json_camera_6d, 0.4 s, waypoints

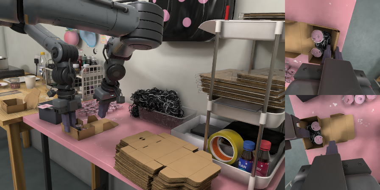R -164 76 972, -30 82 49, 67 -18 72, 0. L -283 129 940, 4 98 22, -67 19 -72, 15. Base. Camera 415, 3 -96 -27
{"right": {"position": [-0.164, 0.076, 0.972], "rotation": [-0.677, -0.545, 0.496, 0.671, -0.178, 0.720], "gripper": 0.000}, "left": {"position": [-0.283, 0.129, 0.940], "rotation": [0.741, 0.119, -0.660, -0.670, 0.187, -0.718], "gripper": 0.015}, "base": [0.000, 0.000, 0.000]}

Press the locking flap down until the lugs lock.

{"right": {"position": [-0.218, 0.094, 0.917], "rotation": [-0.658, -0.587, 0.471, 0.673, -0.177, 0.718], "gripper": 0.000}, "left": {"position": [-0.284, 0.129, 0.941], "rotation": [0.737, 0.048, -0.674, -0.669, 0.199, -0.716], "gripper": 0.015}, "base": [0.000, 0.000, 0.000]}
